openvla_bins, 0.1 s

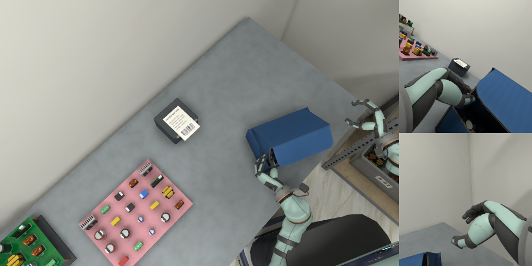R 480 -65 967, -71 -31 64, 33 -94 -9, 42, tips 13 12 104, 18 67 105, 3 66 105. L 222 81 1025, 9 -85 52, 100 8 -3, 1, tips 13 -29 105, 18 -43 106, 3 -44 104. Base. Camera 1096, 0 -33 -94

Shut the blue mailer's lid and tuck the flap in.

122 127 122 135 142 112 133 128 128 128 128 128 128 128 128 128 128 128 128 128 128 128 1 128 128 128 128 128 128 128 128 128 128 128 128
